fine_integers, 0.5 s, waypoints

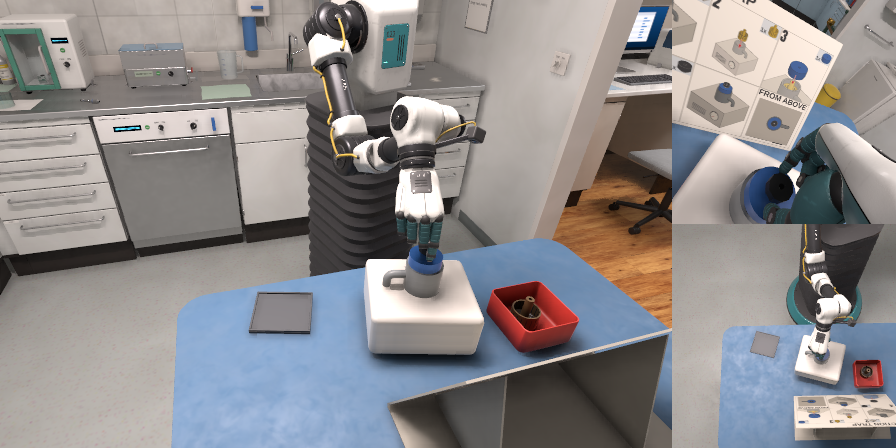R 576 -330 194, 7 9 -99, 79 -61 0, 20, tips 15 22 124, 16 72 125, 6 43 73, -10 41 64, -22 40 57. Base. Camera 969 -798 623, -69 47 -55, 55 83 2
57612,-32965,19383,-27718,-13605,-1587,2019,1476,2227,12395,1555,7172,12524,617,4321,7277,-991,4080,6371,-2167,3970,5715,0,0,0

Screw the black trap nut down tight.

57556,-32687,19383,-17302,-28674,2009,1970,1478,2334,12396,1550,7098,12520,615,4356,7315,-991,4081,6440,-2064,3944,5971,-1,5,-1
